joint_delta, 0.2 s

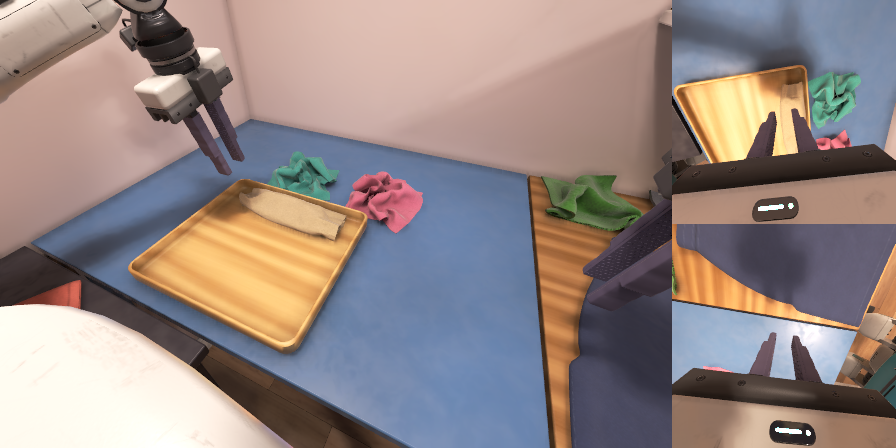R joints 113 34 -92 99 109 -91 -32, 456 -110 141, 8 10 -99, -99 -12 -9, 29. L joints 127 81 -103 102 97 -99 -62, 426 453 140, 21 -3 -98, 97 12 21, 29. Torso joints 201. Base. Head 32 42. Camera 141 44 397, 63 39 -67, 53 -85 0

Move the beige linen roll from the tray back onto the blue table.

R488483507488501513502510 L494498498492501505495507 B500500500 E501500
